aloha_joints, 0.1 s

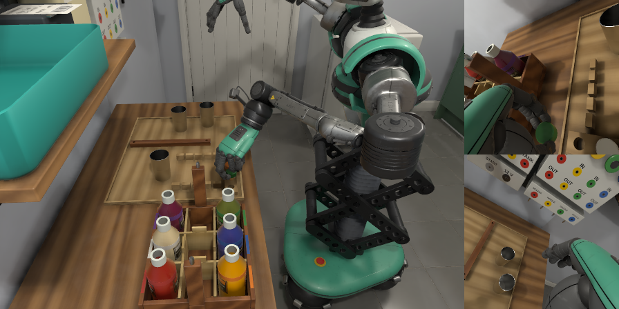R joints 126 25 -76 100 -99 100 -107, 484 -4 371, 0 0 -100, 100 0 0, 96, tips 15 -12 123, 21 106 124, 4 106 125, -13 107 122, -28 104 102. L joints 80 88 -76 137 49 -92 99, 417 354 97, -1 -1 -100, -65 -76 1, 21, tips 15 -29 124, 24 -65 125, 6 -66 125, -10 -40 61, -21 -39 55. Torso joints 193. Base. Camera 299 1026 641, 14 -80 -58, -99 -17 0
[1.398, 1.536, -1.324, 2.386, 0.854, -1.608, 1.729, 0.22, 0.015, -0.029, 0.124, 0.024, -0.065, 0.125, 0.006, -0.066, 0.125, -0.010, -0.040, 0.061, -0.021, -0.039, 0.055, 2.195, 0.438, -1.332, 1.743, -1.734, 1.747, -1.874, 1.00, 0.015, -0.012, 0.123, 0.021, 0.106, 0.124, 0.004, 0.106, 0.125, -0.013, 0.107, 0.122, -0.028, 0.104, 0.102, 0.193, 0.000, 0.000, 0.000]

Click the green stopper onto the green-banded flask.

[1.455, 1.694, -1.244, 2.399, 0.984, -1.480, 1.454, 0.07, 0.016, -0.044, 0.120, 0.023, -0.058, 0.123, 0.006, -0.059, 0.122, -0.010, -0.041, 0.058, -0.021, -0.039, 0.053, 2.195, 0.439, -1.332, 1.743, -1.734, 1.747, -1.874, 1.00, 0.015, -0.012, 0.123, 0.021, 0.106, 0.124, 0.004, 0.106, 0.125, -0.013, 0.107, 0.122, -0.028, 0.104, 0.102, 0.193, 0.000, 0.000, 0.000]
